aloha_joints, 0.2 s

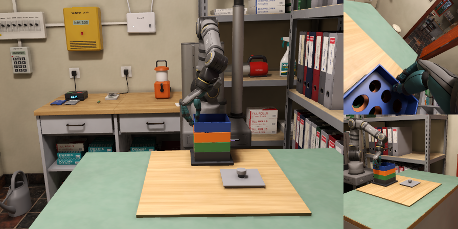R joints 54 -2 57 118 -31 66 107, 400 -60 147, 3 13 -99, 0 -99 -13, 1, tips 13 31 105, 18 44 106, 2 45 105. Torso joints 516. Base. Camera 1548 -87 467, -97 -4 -25, -4 100 -3
[0.936, -0.027, 0.987, 2.063, -0.544, 1.153, 1.875, 0.01, 0.013, 0.031, 0.105, 0.018, 0.044, 0.106, 0.002, 0.045, 0.105, 0.516, 0.000, 0.000, 0.000]

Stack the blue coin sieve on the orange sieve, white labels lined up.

[0.936, -0.032, 0.985, 2.053, -0.535, 1.162, 1.865, 0.06, 0.013, 0.031, 0.105, 0.018, 0.047, 0.106, 0.002, 0.048, 0.105, 0.516, 0.000, 0.000, 0.000]
